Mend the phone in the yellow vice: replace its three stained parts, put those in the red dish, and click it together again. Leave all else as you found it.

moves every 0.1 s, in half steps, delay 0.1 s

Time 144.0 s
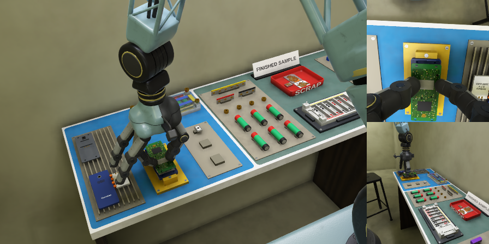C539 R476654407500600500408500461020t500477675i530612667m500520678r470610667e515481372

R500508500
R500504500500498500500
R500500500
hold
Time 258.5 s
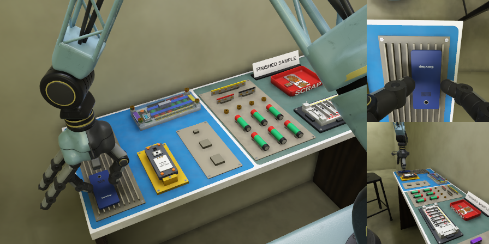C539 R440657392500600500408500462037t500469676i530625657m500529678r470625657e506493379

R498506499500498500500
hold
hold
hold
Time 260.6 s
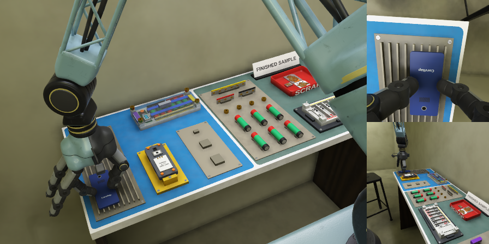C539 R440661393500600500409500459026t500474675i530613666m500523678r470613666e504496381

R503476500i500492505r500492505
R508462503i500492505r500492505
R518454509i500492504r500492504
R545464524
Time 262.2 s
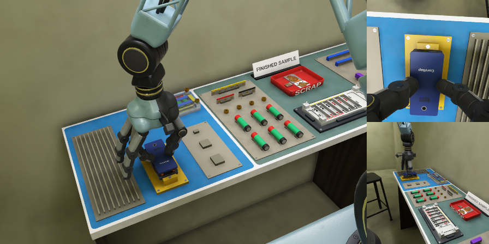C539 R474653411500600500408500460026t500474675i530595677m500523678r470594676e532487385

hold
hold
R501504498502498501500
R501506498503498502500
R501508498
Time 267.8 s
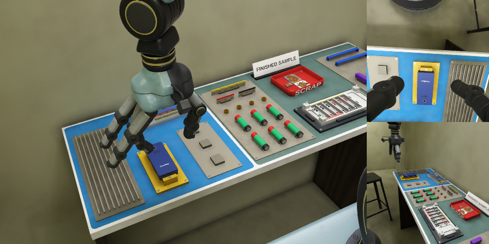C539 R483623390500600501409500459069t500453676i530625657m500545678r470624657e546462355

hold
hold
hold
hold
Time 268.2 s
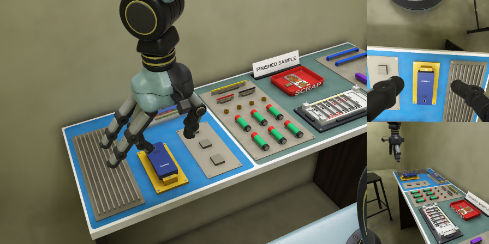C539 R483623390500600501409500459069t500453676i530625657m500545678r470624657e546462355

done
